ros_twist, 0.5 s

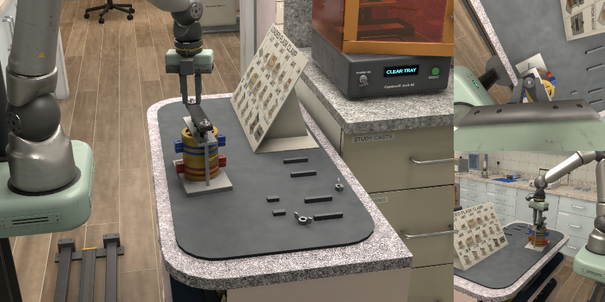R 401 120 193, 0 0 -100, 97 -26 0, 22. Base. Camera 283 -1300 741, 13 89 -44, 99 -15 -3

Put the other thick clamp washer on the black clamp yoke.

twist: {linear: {x: 0.000, y: 0.000, z: 0.000}, angular: {x: 0.00, y: 0.00, z: 0.00}}
gripper: {position: 0.033}
cmd_vel: {linear: {x: 0.000, y: 0.000}, angular: {z: 0.000}}
